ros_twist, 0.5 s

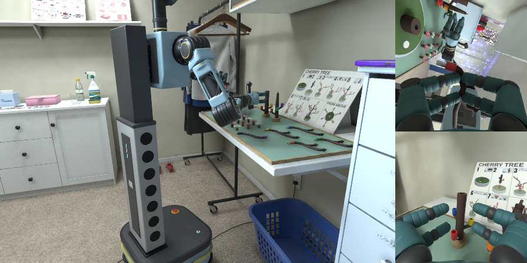R 568 -171 954, 100 7 3, 7 -99 7, 34, tips 19 -25 109, 19 25 110, -19 25 110, -19 -26 110. L 508 85 1019, -37 -93 0, 29 -12 95, 0, tips 19 8 107, 19 -9 107, -19 -9 107, -19 9 107. Base. Camera -526 -1061 1168, 56 78 -29, 80 -59 -3

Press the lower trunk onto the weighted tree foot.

right_twist: {linear: {x: 0.008, y: 0.004, z: 0.002}, angular: {x: 0.09, y: 0.02, z: -0.11}}
right_gripper: {position: 0.034}
right_thumb: {thumb_x: 0.000, thumb_y: 0.000, thumb_z: 0.000}
right_index: {index_x: 0.000, index_y: 0.000, index_z: 0.000}
right_middle: {middle_x: 0.000, middle_y: 0.000, middle_z: 0.000}
right_ring: {ring_x: 0.000, ring_y: 0.000, ring_z: 0.000}
left_twist: {linear: {x: 0.000, y: 0.001, z: 0.000}, angular: {x: 0.00, y: 0.00, z: 0.00}}
left_gripper: {position: 0.000}
left_thumb: {thumb_x: 0.000, thumb_y: 0.000, thumb_z: 0.000}
left_index: {index_x: 0.000, index_y: 0.000, index_z: 0.000}
left_middle: {middle_x: 0.000, middle_y: 0.000, middle_z: 0.000}
left_ring: {ring_x: 0.000, ring_y: 0.000, ring_z: 0.000}
cmd_vel: {linear: {x: 0.000, y: 0.000}, angular: {z: 0.000}}
